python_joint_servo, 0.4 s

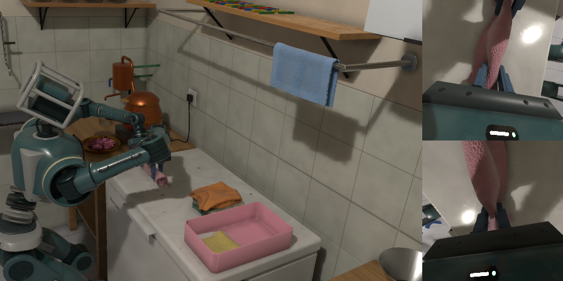R joints 115 20 -110 93 -67 78 -22, 458 -52 32, 0 0 -100, 100 -2 0, 19. L joints 98 43 -93 102 -67 66 -34, 460 76 33, 0 -50 -86, -100 0 0, 23. Torso joints 249. Base. Camera -279 -1579 927, 51 77 -39, 85 -52 8
right.servo_j([2.001, 0.345, -1.923, 1.619, -1.164, 1.367, -0.387])
right.gripper.move(0.019)
left.servo_j([1.705, 0.754, -1.624, 1.782, -1.174, 1.143, -0.602])
left.gripper.move(0.023)
torso.move(0.249)
base.move(0.000, 0.000, 0.000)

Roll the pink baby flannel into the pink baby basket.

right.servo_j([2.044, 0.346, -1.883, 1.591, -1.123, 1.435, -0.420])
right.gripper.move(0.018)
left.servo_j([1.753, 0.741, -1.584, 1.757, -1.129, 1.212, -0.595])
left.gripper.move(0.019)
